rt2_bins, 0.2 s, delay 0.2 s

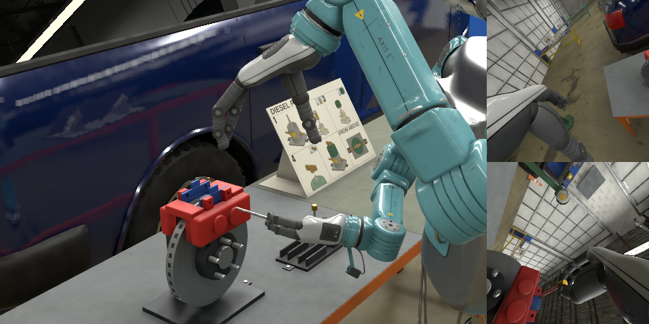R 433 -81 278, 82 -57 3, 51 77 38, 5, tips 15 37 124, 24 59 125, 6 57 125. L 420 342 608, 0 0 -100, -100 0 0, 96, tips 15 12 123, 21 -106 124, 4 -106 125. Base. Camera 377 1236 923, 8 -93 -36, -100 -7 -4

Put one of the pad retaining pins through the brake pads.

0 131 128 129 128 128 128 255 128 128 128 128 128 128 128 128 128 128 128 128 128 128 128 0 128 128 128 128 128 128 128 128 128 128 128 128
